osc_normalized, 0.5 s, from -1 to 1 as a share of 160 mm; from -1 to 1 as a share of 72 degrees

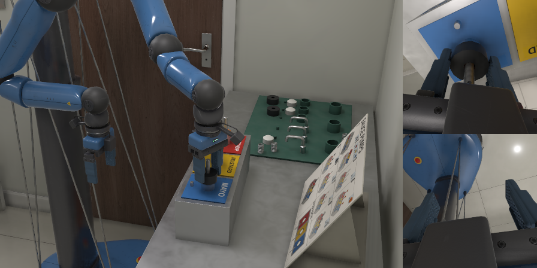R 162 -215 92, 0 0 -100, -1 -100 0, 94. L 501 -244 175, 1 -1 -100, 44 90 0, 50. Base. Camera 896 -1371 925, -30 83 -47, 94 35 1

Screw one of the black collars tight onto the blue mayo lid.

[0.000, 0.000, 0.000, 0.000, 0.000, 0.000, -1.00, -0.003, 0.003, -0.004, 0.005, 0.000, 0.822, -0.28, 0.000, 0.000, 0.000]
